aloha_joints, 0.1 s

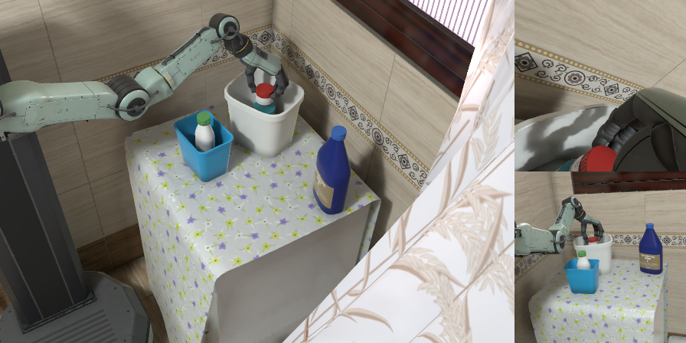R joints -99 59 52 -23 -82 38, 16 807 204, 0 0 -100, 53 85 0, 47, tips 19 22 148, 28 87 150, 5 90 150, -17 82 145. Torso joints 658. Camera 1238 19 1374, -58 36 -73, 51 86 2
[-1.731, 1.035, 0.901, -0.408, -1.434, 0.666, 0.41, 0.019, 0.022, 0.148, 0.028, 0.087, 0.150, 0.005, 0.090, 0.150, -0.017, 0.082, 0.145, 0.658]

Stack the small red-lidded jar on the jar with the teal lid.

[-1.731, 1.019, 0.877, -0.410, -1.396, 0.682, 0.28, 0.020, 0.042, 0.145, 0.027, 0.075, 0.148, 0.005, 0.081, 0.148, -0.017, 0.082, 0.145, 0.658]
